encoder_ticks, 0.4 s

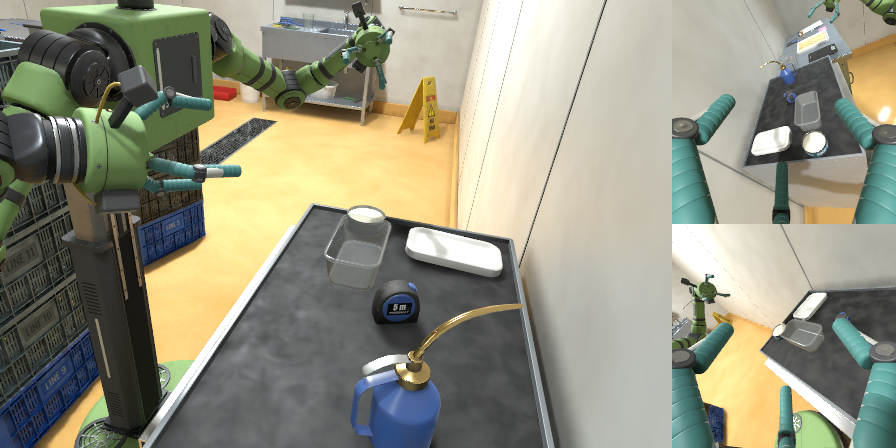R joints -10 43 57 122 -60 85 -35, 363 -328 1249, 60 78 -19, 79 -61 -1, 102. L joints 30 52 7 99 -53 86 -46, 451 241 1279, 19 -96 -18, -98 -20 1, 102. Torso joints 833. Camera 609 -799 1448, -17 86 -48, 97 24 8
1938,2534,2692,3435,1363,3012,1649,102,2395,2638,2131,3176,1444,3028,1530,102,833

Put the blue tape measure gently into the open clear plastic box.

1978,2524,2467,3442,1197,2880,1630,102,2394,2638,2132,3176,1445,3028,1530,102,833
